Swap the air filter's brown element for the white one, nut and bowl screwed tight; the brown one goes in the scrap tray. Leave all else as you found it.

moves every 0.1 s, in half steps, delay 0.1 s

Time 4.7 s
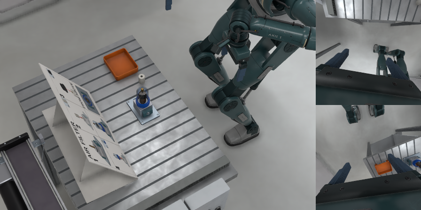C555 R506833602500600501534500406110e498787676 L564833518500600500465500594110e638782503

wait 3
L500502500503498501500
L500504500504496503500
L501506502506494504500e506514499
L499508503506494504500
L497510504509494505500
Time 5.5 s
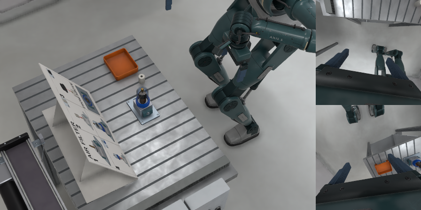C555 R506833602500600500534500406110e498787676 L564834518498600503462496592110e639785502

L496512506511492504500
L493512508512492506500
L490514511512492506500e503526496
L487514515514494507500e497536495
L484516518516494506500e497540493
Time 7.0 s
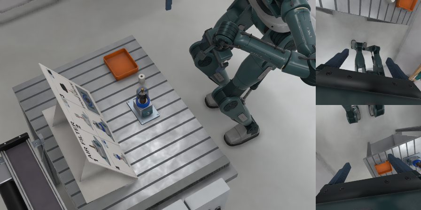C555 R506833602500600501534500406110e499787676 L547842540489593536461463584110e622808497

L470496545499510498500e446488494
L474496543496508497500e445480497
L479496539494508496500e448472498
Re501500502 L481496531491508495500e450466502
Re501500502 L482496524488508497500e453460504
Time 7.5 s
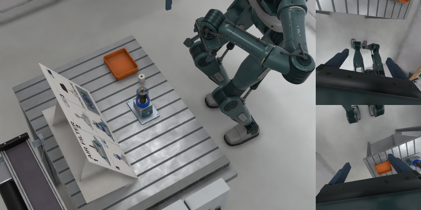C555 R506833602500600501534500406110e499787676 L540841551495594533467468588110e608802496

L484496518486506498500e461458505
L488494512485504496500e464452508
L490494507485502496500e469452510
L492494502483500497500e475450512
L495496498483500497500e479452512
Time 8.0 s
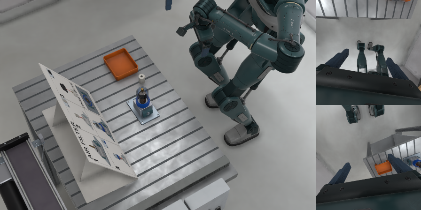C555 R506833602500600501534500406110e499787676 L537840554499598519469481593110e599790499

L495494494483498497500e484454512
L496494491484498499500e486460513
L497494488487498500500e493464512
L497496488487496500500e494466512
L497496488488496499500e494470512
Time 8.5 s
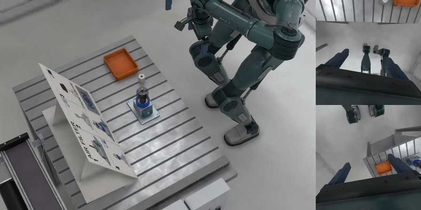C555 R506833602500600501534500406110e499787676 L536839551500600506467495594110e596780502

L498496490491498500500e496474511
L501496493493498499500e499480507
L500496496
hold
hold
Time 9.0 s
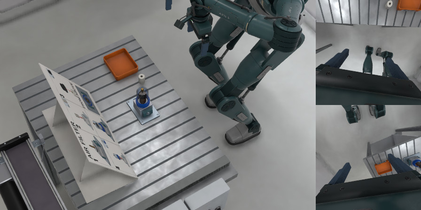C555 R506833602500600500534500406110e499787676 L536838550500600500465500594110e595776504

hold
B503502501
B510507505
B521514511
B532521517
B542528521
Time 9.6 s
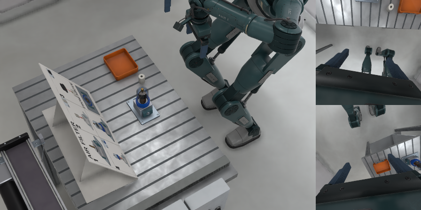C555 R503833595500600500536500407110e492787666 L534837543500600500463500593110e593776496

B548533524
B552536526
B552536527
B551535527
B547532524
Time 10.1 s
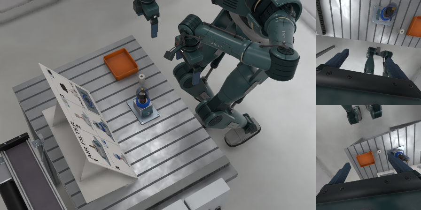C555 R489833560500600501544500410110e472787628 L524838511500600500455500589110e588776469

B540527520
B531521516
B521513511
B509506505
hold
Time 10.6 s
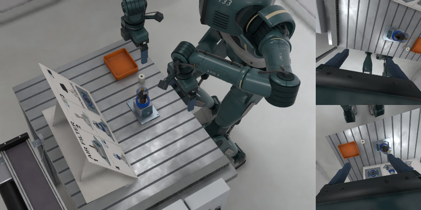C555 R482833536500600501550501413110e462787607 L520838489500600501450500586110e587776454

hold
hold
hold
hold
hold
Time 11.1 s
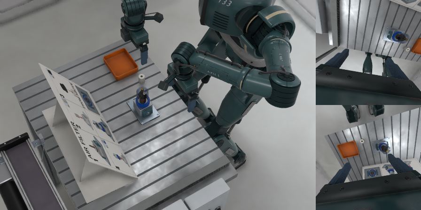C555 R482833536500600501550500413110e462787608 L520838490500600500450500586110e587776454

R494506510500536500460 L492504506500532500460
R484514518500574500460 L482508513500566500500
R477520526500602500460 L475510521500592500500e464504504
R476520529500614500460 L471510523499604503500e461504505
R477520531500620500460 L469512524499610503500e461506505
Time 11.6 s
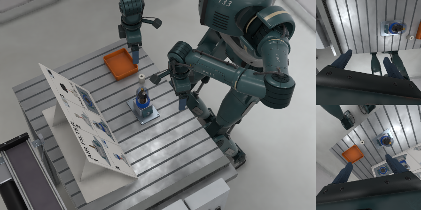C555 R479836540500600501498501400088e461787613 L516839493501600500496500600083e580777455

R477522531500620500460 L469512524500612500500e457506507
R477524531500620500467 L469512524500612500500e459510506
R477522531500622500500 L471512523501612502500e460512508
R477522531500622500500 L471512523501612502500e461514507
R474522530500622500500 L471512523499612503500e460514510
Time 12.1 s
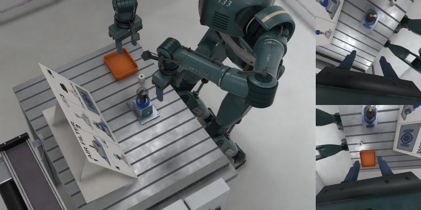C555 R473842548500600501411500455043e460787623 L509842499500600500582499557070e569780457

R474522530500622500500 L469512524499612503500e462516509
R477522531500620500500 L469512524501612502500e461514512
R477520531500620500500 L469512524500612500500e460512514
R477520531500622500500 L469512524498612501500e462514514
R475522532500622500500 L471512523499612503500e463516515
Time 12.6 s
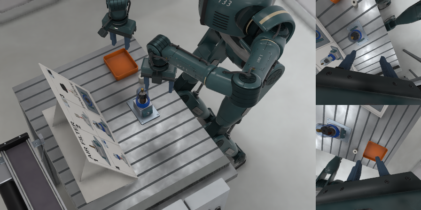C555 R467848556500600500419500558041e460787631 L501846505501600500592500461070e559783460

R476522529500620500500 L471512523501610502500e467516514
R476522529500620500500 L471512523501610502500e466516516
R476522529500620500500 L469512524500612500500e467516515
R475522532500622500500 L469512524498612501500e467516518
R477522531500620500500 L471512523499610503500e470518516
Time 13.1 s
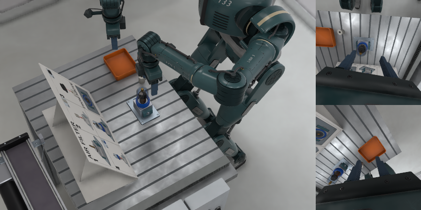C555 R460854564500600500513500599041e461788639 L493849511501600500517500401070e550787464

R480518527500604500500 L476510520501594502500e473512517
R485514520500582500500 L481508516500574500500
R492508511500546500500 L488504508500540500500
R497504504500516500500 L495502503500514500500
L500500500
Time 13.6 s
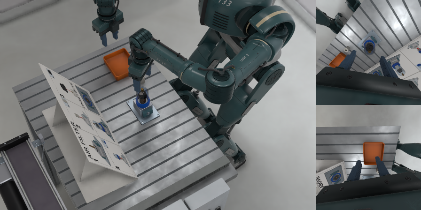C555 R457857569500600500575500567041e461789643 L488851515500600500455500411070e546790467

R500500500500500500500
hold
hold
L500524496501500502500
L498552492
L498574492
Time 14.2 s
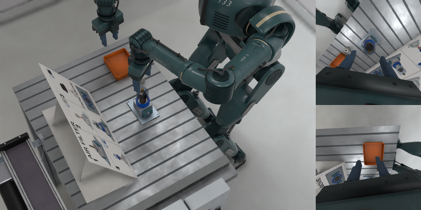C555 R457857569500600500575500566041e461789643 L488854515500600500455500411070e546792466

L498578496
L500576500e491534504
Re502494499 L500572500e490530502
R500498500 L498558501
L500544500
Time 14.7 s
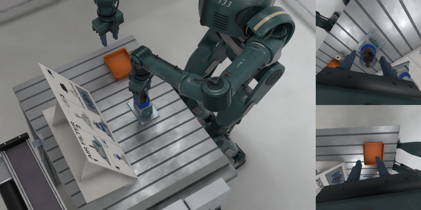C555 R457857569500600500575500566041e462789643 L488873514500600500455500411070e544801467

L500528500
L500516500500500500468
hold
L500502500
hold
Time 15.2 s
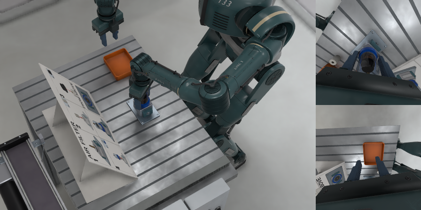C555 R457857569500600500575500566041e462789643 L488879514500600500455500411051e544804467

hold
hold
L499500498500496500500
L499500498500476500500
L499500498500450500500
L499500498500418500500
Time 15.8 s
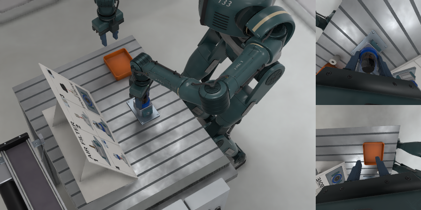C555 R457857569500600500575500566041e462789643 L488879514500600500464500407050e544804467

L499500498500394500500e500500500
L499500498502380499500
L499500498502378499500e500500500
L499500498502382499500
L499500498502382499500
